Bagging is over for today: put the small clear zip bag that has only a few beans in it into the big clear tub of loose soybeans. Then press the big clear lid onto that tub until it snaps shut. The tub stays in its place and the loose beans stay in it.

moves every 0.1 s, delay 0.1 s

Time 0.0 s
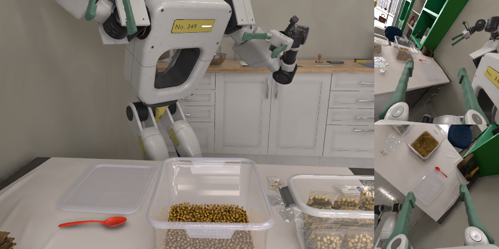C517 R448503489505590457434470431124e375430548 L564521564430507429434458562124e624562678

hold
R501509494501500499500
R502523484502500497500
R504536477502500495500
R506545474503499494500
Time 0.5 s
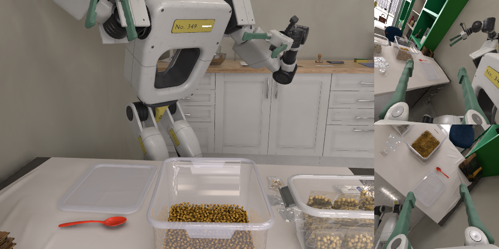C517 R449510485508591458433474430124e374433543 L564521564430507429433458562124e624562678

R509549477503499493500
R511550481502498493500
R515551485502497492500
R518551489502497492500
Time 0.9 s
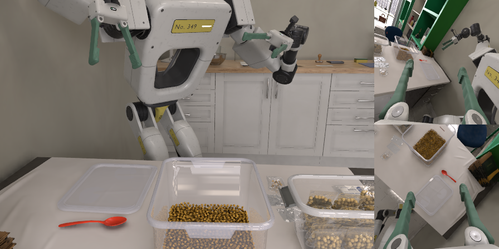C517 R453531475518591463433484428124e370448526 L564521564430507429433458562124e624562678

R520552492501497492500
R522551495501496492500
R524550498501496491500
R526549501500496490500
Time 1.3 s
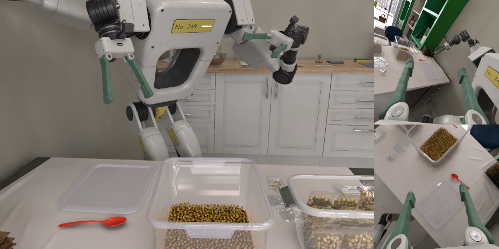C517 R462554472531590468435495424124e368469513 L564521564430507429433458562124e624562678

R528548502499496490500
R531546503497497490500
R533545505496498490500
R535544505495499490500
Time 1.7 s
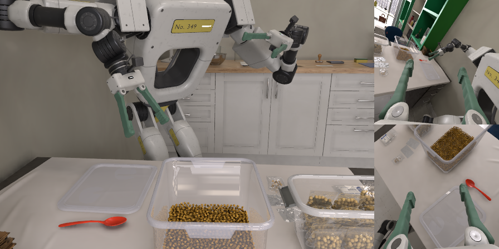C517 R474575473545584468439502421124e367492507 L564521564430507429433458562124e624562678

R536541504494501490500
R539538504493503490492e511567502
R539533504493506492500e517569504
R540527504494509494500e524569505
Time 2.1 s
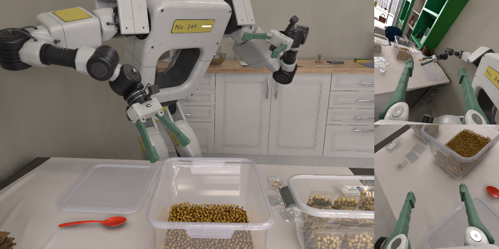C517 R490593475555574460438504422123e371518506 L564521564430507429433458562124e624562678

R541521504496511495490e533565505
R543516505498513496500e542558500
R543511505500514497493e550552498
R541506505502513498500e555544496
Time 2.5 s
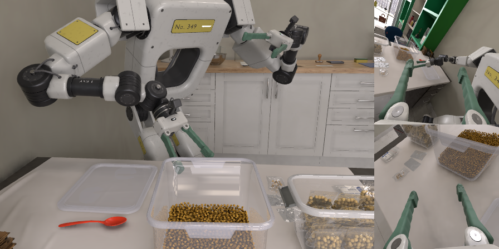C517 R508601476551568448425505434106e385546506 L564521564430507429433458562124e624562678

R539504505503512498494e560539499
R534501504503511499500e560540508
R527499503503508500500e556544521
R521499502503506500500e551544534
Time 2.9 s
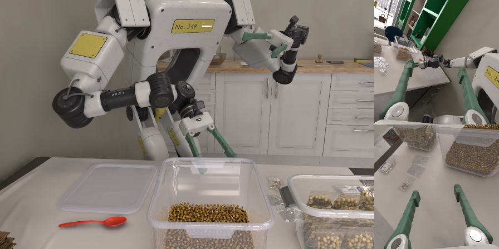C517 R524602478544570443415510447097e410564507 L564521564430507429433458562124e624562678

R518501502503506500500e548542540
R518500502502507500500e544533538
R519500502502507501493e540523532
R526499503504510502500e546516527
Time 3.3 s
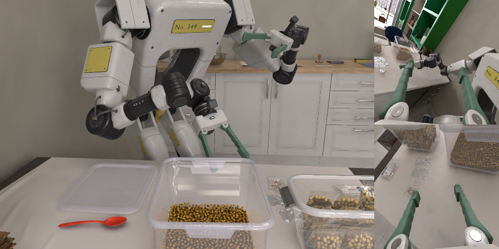C517 R532602479539572442411512456097e430581521 L564521564430507429433458562124e624562678

R535497504505512502500e555507520
R540496504506514503500
R542496503507515504494
R542497505508515506488
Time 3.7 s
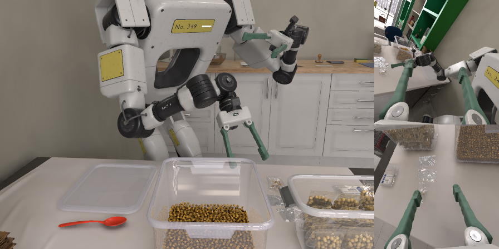C517 R548601480525579444404512474088e454585531 L564521564430507429433458562124e624562678

R538498506508515508500
R531499506507513508500
R521500506506510506500
R512501505504506504500
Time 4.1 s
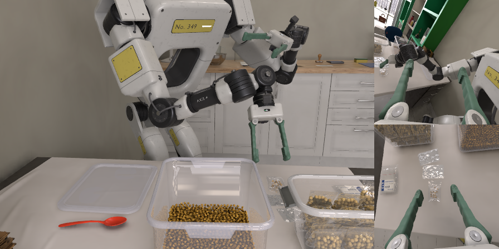C517 R563601482504587450400502495078e481576532 L564521564430507429433458562124e624562678

R505500502
R501500500500500500497
R500500500500500500500
R500500500
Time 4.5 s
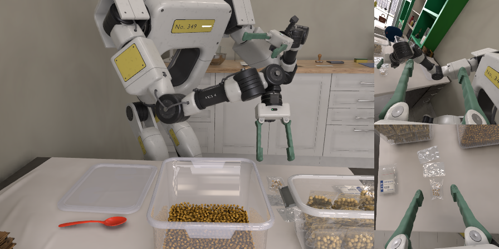C517 R565601483500588453400500499077e487572532 L564521564430507429433458562124e624562678

hold
hold
R500510495500500500505
R500521489500499500500
R500526486
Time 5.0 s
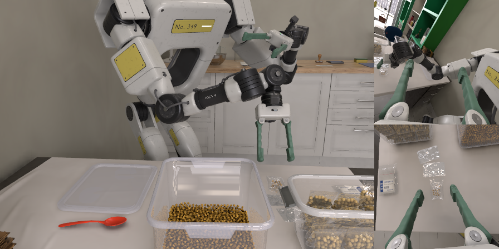C517 R565603483500588453400500499075e487572531 L564521564430507429433458562124e624562678

R501526486500499499500
R501523488
R500520490
R500517491
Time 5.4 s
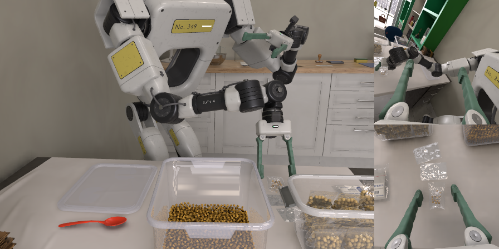C517 R565614477501588452400500498080e483570524 L564521564430507429433458562124e624562678

R500515492
R500509495
hold
R500502499500500500460
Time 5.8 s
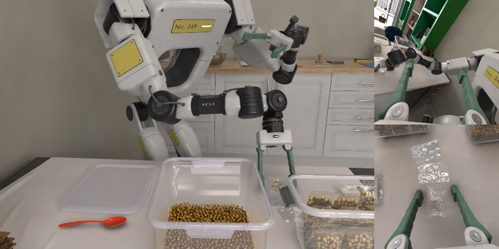C517 R565619474501588452400500498080e482569521 L564521564430507429433458562124e624562678

R500502499500500500460
R500502499500500500490
R500502499500500500490
R500502499500499500460
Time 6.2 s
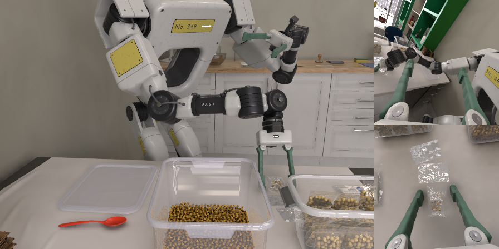C517 R565619474501588453400500498072e482569521 L564521564430507429433458562124e624562678

R500502499500500500490
R500502499500500500490
R500502499500500500490
R499502499500500500490
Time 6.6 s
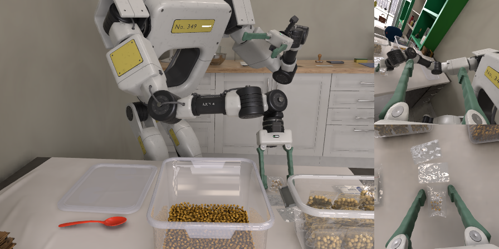C517 R565619474501588453400500498063e482569521 L564521564430507429433458562124e624562678

R499502499500500500490
R500502499500500500460
R500502500500500500490
R500502500500500500490
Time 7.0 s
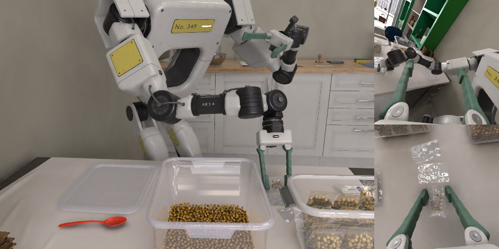C517 R565619474501588453400500498039e482569521 L564521564430507429433458562124e624562678

R500502499500499500468
hold
R500501499500500500500
hold
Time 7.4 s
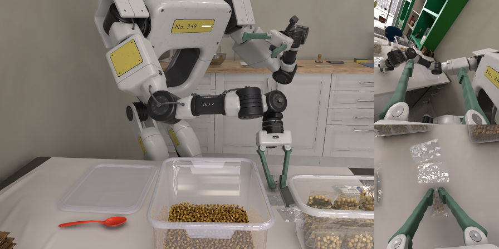C517 R565620474501588453400500497004e482569521 L564521564430507429433458562124e624562678

hold
hold
hold
hold
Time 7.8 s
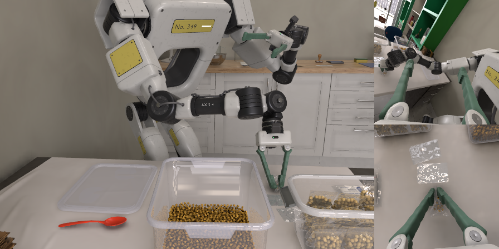C517 R565620473501588453400500498002e482569521 L564521564430507429433458562124e624562678

hold
hold
hold
hold
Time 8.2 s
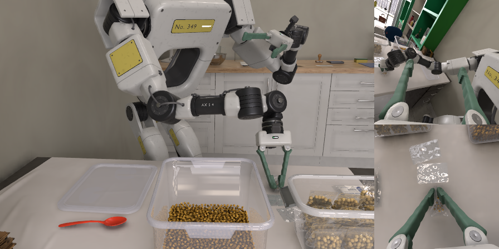C517 R565620473501588453400500498002e482569521 L564521564430507429433458562124e624562678

hold
hold
hold
hold
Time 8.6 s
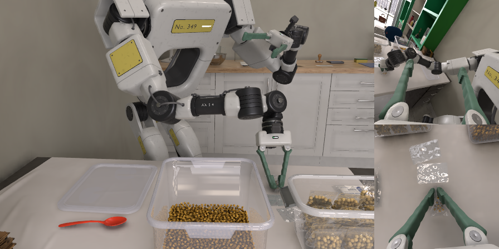C517 R565620473501588453400500498002e482569521 L564521564430507429433458562124e624562678

hold
hold
hold
hold
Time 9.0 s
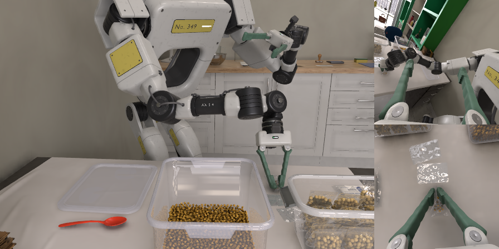C517 R565620473501588453400500498002e482569521 L564521564430507429433458562124e624562678

hold
hold
hold
hold
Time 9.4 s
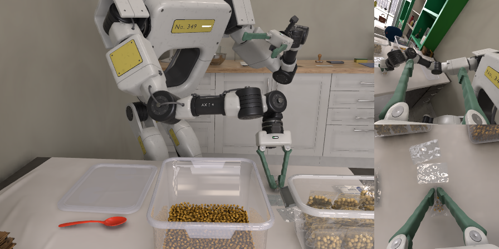C517 R565620473501588453400500498002e482569521 L564521564430507429433458562124e624562678

hold
hold
hold
hold
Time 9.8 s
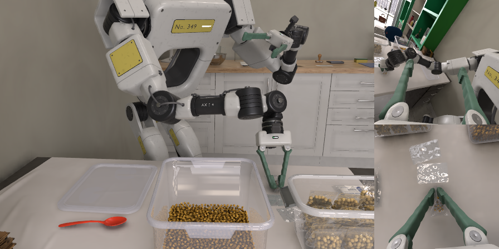C517 R565620473501588453400500498002e482569521 L564521564430507429433458562124e624562678

hold
hold
hold
hold
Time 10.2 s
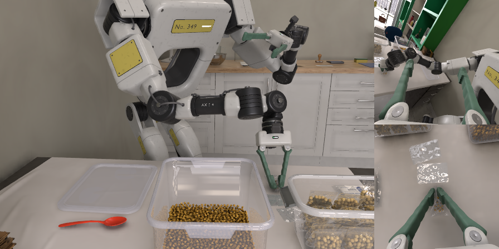C517 R565620473501588453400500498002e482569521 L564521564430507429433458562124e624562678

hold
hold
hold
hold
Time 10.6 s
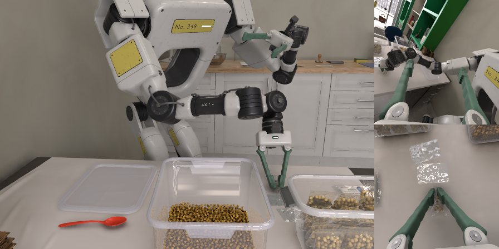C517 R565620473501588453400500498002e482569521 L564521564430507429433458562124e624562678

hold
hold
hold
hold
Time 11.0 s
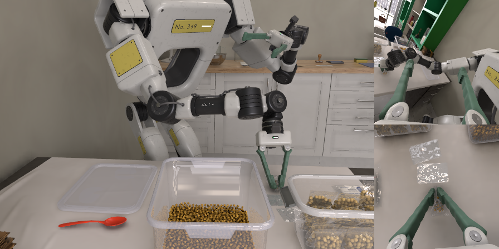C517 R565620473501588453400500498002e482569521 L564521564430507429433458562124e624562678

hold
hold
hold
hold
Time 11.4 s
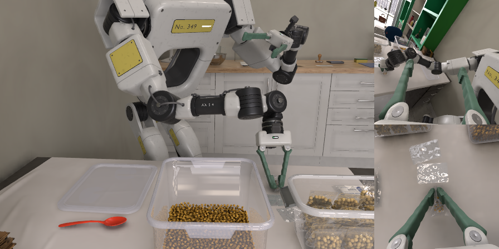C517 R565620473501588453400500498002e482569521 L564521564430507429433458562124e624562678

hold
hold
hold
hold
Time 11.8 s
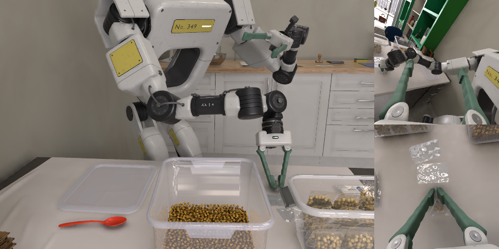C517 R565620473501588453400500498002e482569521 L564521564430507429433458562124e624562678

hold
hold
hold
hold
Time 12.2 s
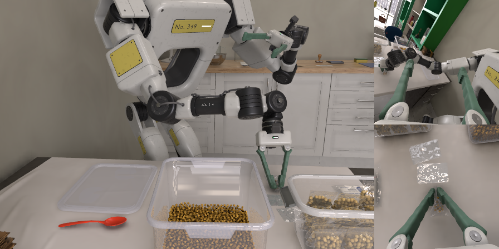C517 R565620473501588453400500498002e482569521 L564521564430507429433458562124e624562678

hold
hold
hold
hold
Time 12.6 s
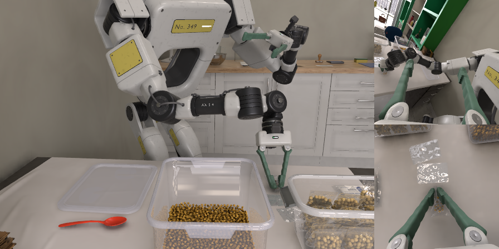C517 R565620473501588453400500498002e482569521 L564521564430507429433458562124e624562678

hold
R501486500
R499471497
R492461489499495500500
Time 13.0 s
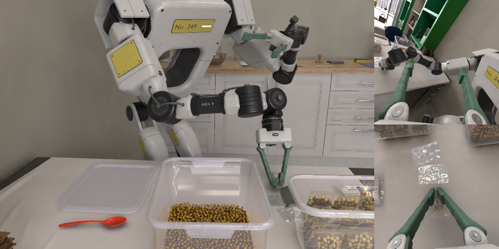C517 R565616473502588453400500497002e482569521 L564521564430507429433458562124e624562678

R484457480497491500500
R480455474497490499500
R478456473497490500500
R478455472497490500500
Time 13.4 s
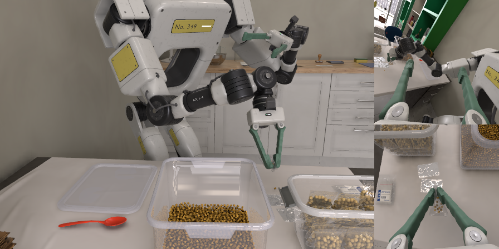C517 R557598464509587451401501484002e481572524 L564521564430507429433458562124e624562678

R478456472496490500500
R477457472496489500500
R476458471496489500500
R473464467497490500500
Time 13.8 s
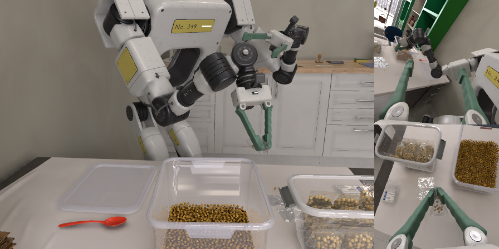C517 R547579452518585450405501468002e485572527 L564521564430507429434458562124e624562678

R470472463498492500500
R467484460500495501500e498490482
R464493458501499502500e489491476
R463501457502500502500e485490474
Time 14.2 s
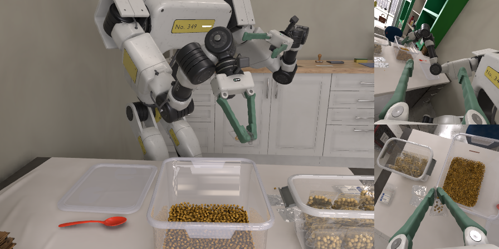C517 R534570436523585452409500458002e488567524 L564521564430507429433458562124e624562678

R463506458502500502500
R463508458502500501500
R465508460502500501500
R472506467502501501500
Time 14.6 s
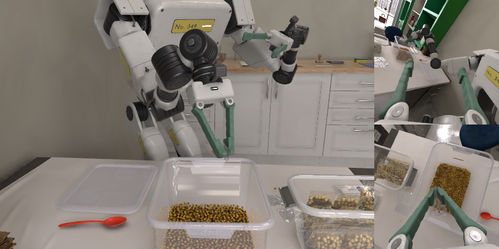C517 R518572418521587455409500458002e481562512 L564521564430507429433458562124e624562678

R480504477501501501500
R489502488
hold
hold
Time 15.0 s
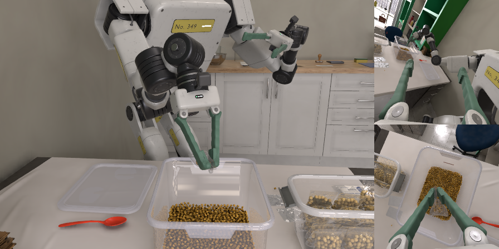C517 R510574410519588457409500459002e474558504 L564521564430507429433458562124e624562678

hold
hold
hold
hold
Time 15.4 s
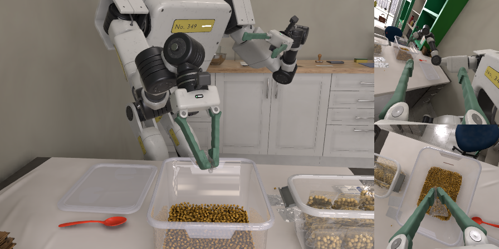C517 R510574410519588456409500459002e474558504 L564521564430507429433458562124e624562678

hold
hold
hold
hold
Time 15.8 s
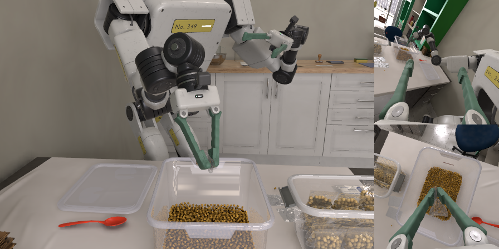C517 R510574410519588456409500459002e474558504 L564521564430507429433458562124e624562678

hold
hold
hold
hold
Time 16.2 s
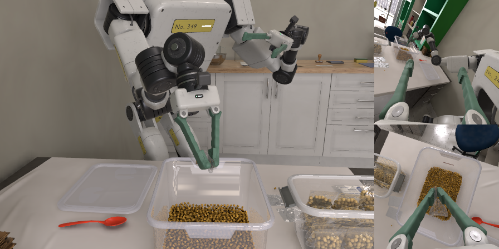C517 R510574410519588456409500459002e474558504 L564521564430507429433458562124e624562678

hold
hold
hold
hold
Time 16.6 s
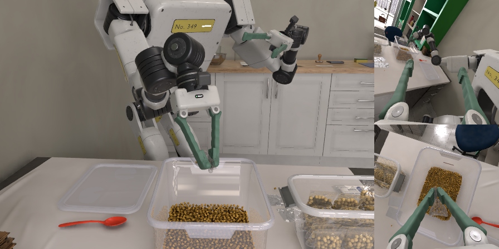C517 R510574410519588456409500459002e474558504 L564521564430507429433458562124e624562678

hold
hold
hold
hold
